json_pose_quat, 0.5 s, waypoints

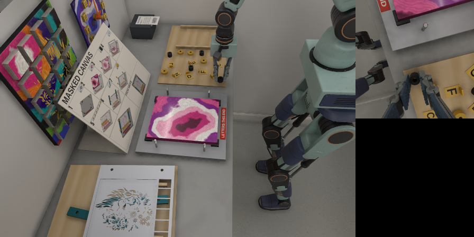R 400 -59 49, 0 0 -100, 100 -3 0, 21. Base. Camera 446 759 799, 11 -61 -78, -99 -11 -6
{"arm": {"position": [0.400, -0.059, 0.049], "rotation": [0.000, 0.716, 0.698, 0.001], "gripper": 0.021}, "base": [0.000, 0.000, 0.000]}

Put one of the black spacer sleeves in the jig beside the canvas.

{"arm": {"position": [0.425, -0.007, 0.101], "rotation": [-0.001, 0.716, 0.698, 0.000], "gripper": 0.013}}
